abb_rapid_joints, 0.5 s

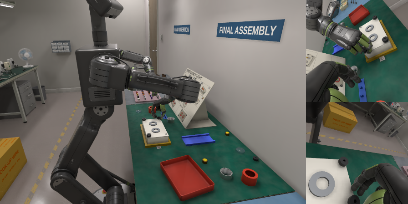R joints 76 8 -103 88 115 -57 -72, 305 92 66, -3 2 -100, -76 65 4, 26, tips 18 29 123, 23 70 125, 6 69 125, -10 40 66, -21 40 59. L joints 91 94 -106 125 113 -54 -57, 302 298 152, 0 -1 -100, -25 97 -1, 61, tips 15 -9 125, 23 -85 126, 6 -84 125, -10 -40 66, -22 -39 60. Torso joints 459. Base. Camera 93 -901 564, 17 92 -37, 98 -18 -1
T_ROB_R: MoveAbsJ [76.4,8.5,-103.0,88.4,114.9,-57.4,-72.1], vmax, fine, tool0;
T_ROB_R: g_MoveTo 25.6;
T_ROB_R: Set_thumb [17.9,28.9,123.5];
T_ROB_R: Set_index [23.5,69.8,124.8];
T_ROB_R: Set_middle [6.4,69.1,125.1];
T_ROB_R: Set_ring [-10.2,40.3,65.7];
T_ROB_R: Set_little [-21.3,39.6,59.0];
T_ROB_L: MoveAbsJ [91.4,94.2,-106.4,124.9,113.0,-53.5,-57.2], vmax, fine, tool0;
T_ROB_L: g_MoveTo 60.6;
T_ROB_L: Set_thumb [15.3,-8.9,124.6];
T_ROB_L: Set_index [23.4,-84.5,125.5];
T_ROB_L: Set_middle [5.9,-84.4,125.0];
T_ROB_L: Set_ring [-10.0,-40.1,66.0];
T_ROB_L: Set_little [-21.6,-39.1,59.8];
Set_torso [459.0];
Set_base [0.0,0.0,0.0];

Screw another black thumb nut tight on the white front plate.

T_ROB_R: MoveAbsJ [77.3,7.9,-103.7,88.7,113.4,-56.8,-70.7], vmax, fine, tool0;
T_ROB_R: g_MoveTo 21.6;
T_ROB_R: Set_thumb [14.7,26.1,124.2];
T_ROB_R: Set_index [23.6,62.4,125.4];
T_ROB_R: Set_middle [6.4,59.8,125.2];
T_ROB_R: Set_ring [-10.2,40.2,65.6];
T_ROB_R: Set_little [-21.0,39.6,59.1];
T_ROB_L: MoveAbsJ [91.5,94.1,-106.3,125.1,112.7,-53.5,-56.8], vmax, fine, tool0;
T_ROB_L: g_MoveTo 60.8;
T_ROB_L: Set_thumb [15.4,-8.7,124.6];
T_ROB_L: Set_index [23.4,-84.9,124.7];
T_ROB_L: Set_ring [-10.0,-40.1,66.1];
T_ROB_L: Set_little [-21.3,-38.9,59.7];
Set_base [0.1,0.2,0.0];
